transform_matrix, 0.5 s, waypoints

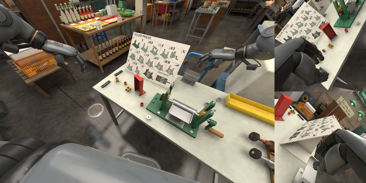R 671 -250 985, 22 25 -94, 31 90 31, 22, tips 16 28 124, 25 66 124, 6 66 125, -13 40 66. L 401 390 1040, 0 0 -100, -64 77 0, 32, tips 16 -22 123, 26 -71 125, 6 -71 125, -15 -71 121. Base. Head 14 50. Camera 125 19 1310, 62 16 -77, 25 -97 0
right matrix: -0.924 0.310 0.221 0.671 0.362 0.898 0.251 -0.250 -0.121 0.312 -0.942 0.985; gripper: 0.022; thumb: 0.016 0.028 0.124; index: 0.025 0.066 0.124; middle: 0.006 0.066 0.125; ring: -0.013 0.040 0.066
left matrix: -0.770 -0.638 -0.002 0.401 -0.638 0.770 0.000 0.390 0.002 0.001 -1.000 1.040; gripper: 0.032; thumb: 0.016 -0.022 0.123; index: 0.026 -0.071 0.125; middle: 0.006 -0.071 0.125; ring: -0.015 -0.071 0.121
base: 0.000 0.000 0.000
head: 0.250 0.875

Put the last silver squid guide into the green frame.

right matrix: -0.905 0.354 0.236 0.692 0.406 0.884 0.233 -0.277 -0.126 0.306 -0.943 0.979; thumb: 0.017 0.027 0.124; index: 0.025 0.065 0.125; ring: -0.013 0.040 0.067
left gripper: 0.033; thumb: 0.016 -0.023 0.123; index: 0.026 -0.072 0.125
